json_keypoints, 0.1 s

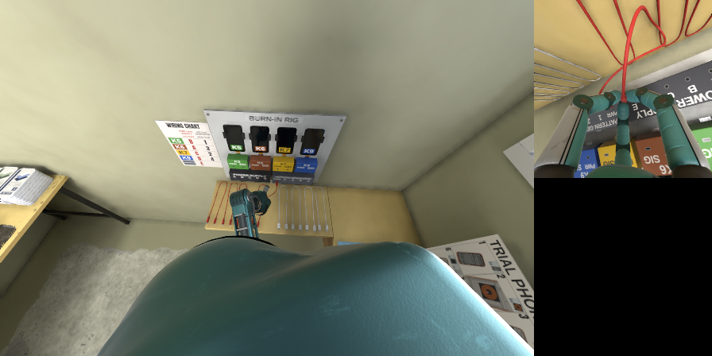R 443 -215 108, 57 -50 -65, 79 13 60, 9, tips 0 -11 152, 12 7 151, -12 7 151. Base. Head -30 57. Camera 91 -34 855, 47 -27 -84, -49 -87 0
{"arm": {"points": [374.4, -154.6, 185.7, 431.7, -216.6, 99.2, 454.8, -212.9, 116.7], "thumb": [0.0, -11.1, 151.8], "index": [11.6, 6.7, 151.1], "middle": [-12.2, 7.0, 150.7]}, "base": [0.0, 0.0, 0.000], "head": [-0.516, 1.001]}

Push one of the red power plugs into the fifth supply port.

{"arm": {"points": [384.8, -173.7, 184.0, 449.7, -230.7, 100.2, 465.6, -223.3, 109.9], "thumb": [1.0, 2.1, 144.5], "index": [-4.2, -5.7, 140.3], "middle": [0.6, 0.2, 142.8]}, "base": [0.3, 0.0, 0.000]}
